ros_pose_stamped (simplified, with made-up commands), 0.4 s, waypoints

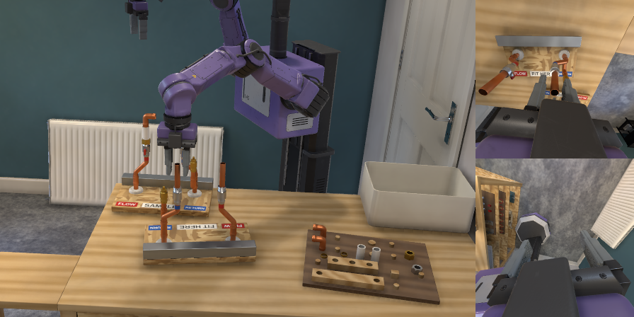R 421 -409 422, 0 0 -100, 0 -100 0, 94. L 601 434 250, 0 0 -100, 86 -51 0, 32. Base. Camera 1100 1671 878, -44 -80 -41, -89 46 4
right_pose: {position: {x: 0.4211, y: -0.4091, z: 0.4224}, orientation: {x: -1.000, y: 0.000, z: 0.000, w: 0.000}}
right_gripper: {position: 0.0940}
left_pose: {position: {x: 0.6014, y: 0.4336, z: 0.2505}, orientation: {x: -0.869, y: -0.495, z: 0.001, w: 0.001}}
left_gripper: {position: 0.0325}
base: {forward: 0.0000, left: 0.0000, turn_left: 0.000}

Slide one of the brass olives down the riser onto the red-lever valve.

right_pose: {position: {x: 0.4207, y: -0.4092, z: 0.4225}, orientation: {x: -1.000, y: 0.000, z: 0.000, w: 0.000}}
left_pose: {position: {x: 0.6013, y: 0.4335, z: 0.2650}, orientation: {x: -0.869, y: -0.495, z: 0.000, w: 0.001}}
base: {forward: 0.0000, left: -0.0001, turn_left: 0.000}
